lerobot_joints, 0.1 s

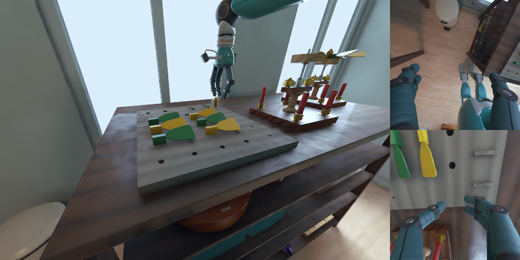R joints 101 86 -82 85 102 -81 33, 537 -427 88, 0 1 -100, 97 -22 -1, 35, tips 0 -27 145, 12 25 147, -12 25 146. L joints 114 74 -53 98 -72 115 -33, 472 243 299, 0 0 -100, 0 -100 0, 126, tips 0 75 145, 12 -74 147, -12 -74 147. Torso joints 409. Base. Head -35 25. Camera 175 -53 170, 74 -52 -42, -57 -82 0
{"right_j1.pos": 100.8, "right_j2.pos": 86.4, "right_j3.pos": -81.7, "right_j4.pos": 84.7, "right_j5.pos": 101.6, "right_j6.pos": -81.4, "right_j7.pos": 33.4, "right_grip.pos": 28, "right_thumb_x.pos": 0.0, "right_thumb_y.pos": -26.7, "right_thumb_z.pos": 145.4, "right_index_x.pos": 11.5, "right_index_y.pos": 25.2, "right_index_z.pos": 146.7, "right_middle_x.pos": -11.5, "right_middle_y.pos": 25.2, "right_middle_z.pos": 146.2, "left_j1.pos": 113.7, "left_j2.pos": 73.7, "left_j3.pos": -52.8, "left_j4.pos": 98.1, "left_j5.pos": -71.5, "left_j6.pos": 115.0, "left_j7.pos": -33.1, "left_grip.pos": 100, "left_thumb_x.pos": 0.0, "left_thumb_y.pos": 75.1, "left_thumb_z.pos": 145.4, "left_index_x.pos": 11.5, "left_index_y.pos": -74.0, "left_index_z.pos": 146.6, "left_middle_x.pos": -11.5, "left_middle_y.pos": -74.0, "left_middle_z.pos": 146.6, "t1.pos": 408.8, "forward.pos": 0.0, "left.pos": 0.0, "turn_left.pos": 0.0, "pan.pos": -35.0, "tilt.pos": 25.0}

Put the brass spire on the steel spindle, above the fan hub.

{"right_j1.pos": 101.3, "right_j2.pos": 86.2, "right_j3.pos": -81.5, "right_j4.pos": 84.0, "right_j5.pos": 101.7, "right_j6.pos": -82.2, "right_j7.pos": 33.0, "right_grip.pos": 28, "right_thumb_x.pos": 0.0, "right_thumb_y.pos": -26.6, "right_thumb_z.pos": 144.9, "right_index_x.pos": 11.5, "right_index_y.pos": 25.5, "right_index_z.pos": 146.1, "right_middle_x.pos": -11.5, "right_middle_y.pos": 25.5, "right_middle_z.pos": 146.2, "left_j1.pos": 113.7, "left_j2.pos": 73.7, "left_j3.pos": -52.8, "left_j4.pos": 98.1, "left_j5.pos": -71.5, "left_j6.pos": 115.0, "left_j7.pos": -33.1, "left_grip.pos": 100, "left_thumb_x.pos": 0.0, "left_thumb_y.pos": 75.1, "left_thumb_z.pos": 145.4, "left_index_x.pos": 11.5, "left_index_y.pos": -74.0, "left_index_z.pos": 146.6, "left_middle_x.pos": -11.5, "left_middle_y.pos": -74.0, "left_middle_z.pos": 146.6, "t1.pos": 408.8, "forward.pos": 0.1, "left.pos": 0.1, "turn_left.pos": 0.0, "pan.pos": -34.9, "tilt.pos": 25.0}
